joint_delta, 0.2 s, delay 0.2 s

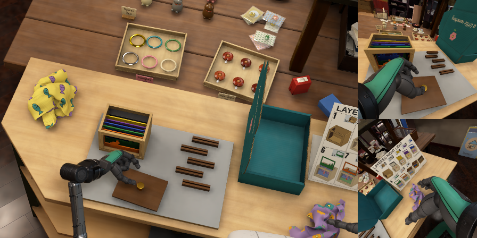R joints 10 115 66 131 -71 84 -43, 418 -142 299, 42 63 -65, 61 -73 -31, 96, tips 15 -12 123, 21 106 124, 4 106 125, -13 107 122, -28 104 102. L joints 1 41 70 112 97 -98 21, 373 471 86, 17 -72 -68, -97 -24 1, 26, tips 15 -18 125, 15 -75 125, 6 -44 74, -10 -40 66, -21 -39 59. Torso joints 107. Base. Camera -384 110 1694, 52 17 -84, 43 -90 9

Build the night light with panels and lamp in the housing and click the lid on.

L474437499564468512489501t500500500i500500500m500500500r500500500l500500500 B500500500
